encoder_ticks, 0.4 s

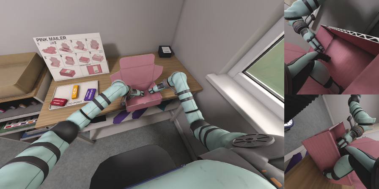R joints 24 22 6 94 93 -106 -53, 503 -240 828, 38 4 -93, 2 100 5, 32, tips 13 18 104, 17 64 105, 4 63 104. L joints 56 10 -50 71 71 -65 -20, 504 -103 810, 25 0 -97, -4 100 -1, 81, tips 13 15 101, 18 -94 102, 3 -94 103. Torso joints 251. Base. Camera 125 -22 1369, 56 -19 -80, -28 -96 3
2321,2300,2121,3113,3107,843,1442,32,13,18,104,17,64,105,4,63,104,2684,2160,1478,2861,2854,1309,1822,81,13,15,101,18,-94,102,3,-94,103,251,0,0,2048

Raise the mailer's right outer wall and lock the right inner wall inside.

2326,2306,2118,3112,3107,838,1448,12,14,31,102,17,53,104,4,56,105,2681,2155,1474,2843,2850,1319,1808,81,18,5,104,20,-82,105,3,-94,103,251,0,0,2048
